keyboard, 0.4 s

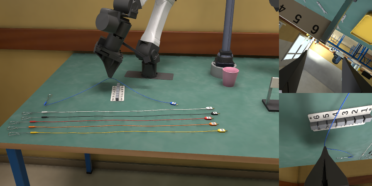R -105 378 897, -48 88 -6, 12 -1 -99, 0. L 633 308 700, -47 39 -79, 86 39 -32, 75. Camera 435, 0 45 89, 100 0 0

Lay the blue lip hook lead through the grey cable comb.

R> d3 f11 s2 i1
